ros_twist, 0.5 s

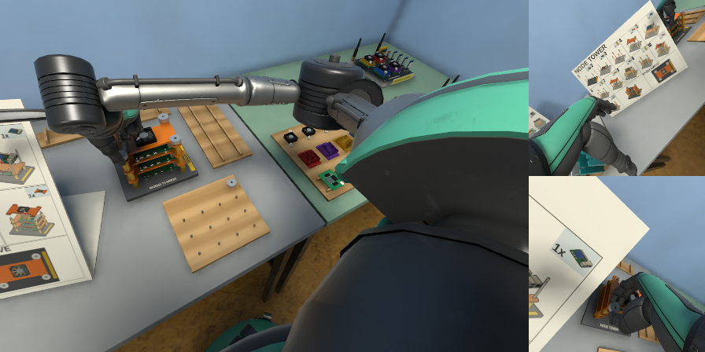R 507 -124 119, 2 -1 -100, 90 -43 2, 15, tips 14 32 124, 23 61 125, 6 62 124, -10 42 57, -22 41 52. L 383 372 213, 0 0 -100, -88 48 0, 96, tips 15 12 123, 21 -106 124, 4 -106 125, -13 -107 122, -28 -104 102. Base. Head -46 46. Camera 111 -57 483, 38 -50 -78, -71 -70 9

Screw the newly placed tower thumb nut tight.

right_twist: {linear: {x: -0.001, y: 0.001, z: 0.000}, angular: {x: 0.00, y: 0.00, z: -0.18}}
right_gripper: {position: 0.000}
right_thumb: {thumb_x: -0.001, thumb_y: 0.000, thumb_z: 0.000}
right_index: {index_x: 0.000, index_y: 0.000, index_z: 0.000}
right_middle: {middle_x: 0.000, middle_y: 0.000, middle_z: 0.000}
right_ring: {ring_x: 0.000, ring_y: 0.001, ring_z: -0.002}
right_little: {little_x: 0.000, little_y: 0.000, little_z: 0.000}
left_twist: {linear: {x: 0.000, y: 0.000, z: 0.000}, angular: {x: 0.00, y: 0.00, z: 0.00}}
left_gripper: {position: 0.096}
left_thumb: {thumb_x: 0.000, thumb_y: 0.000, thumb_z: 0.000}
left_index: {index_x: 0.000, index_y: 0.000, index_z: 0.000}
left_middle: {middle_x: 0.000, middle_y: 0.000, middle_z: 0.000}
left_ring: {ring_x: 0.000, ring_y: 0.000, ring_z: 0.000}
left_little: {little_x: 0.000, little_y: 0.000, little_z: 0.000}
cmd_vel: {linear: {x: 0.000, y: 0.000}, angular: {z: 0.000}}
head: {pan: 0.00, tilt: 0.00}
